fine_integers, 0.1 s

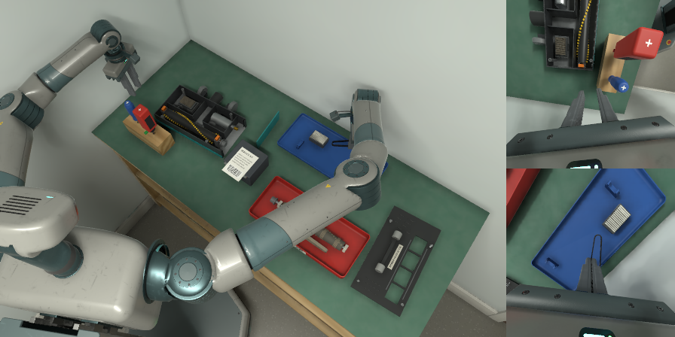R 654 -616 73, 0 0 -100, 100 5 0, 1. L 747 177 182, 0 0 -100, -98 21 0, 30. Base. Camera -63 -451 1297, 43 12 -89, 14 -99 -7
65373,-61583,7300,-21660,-22703,-14,89,74683,17657,18249,19770,-24365,-48,2970,0,0,0

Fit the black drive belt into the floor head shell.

65424,-61633,8126,-21658,-22702,-16,0,74679,17664,18261,19769,-24360,-32,2970,-2,-5,2
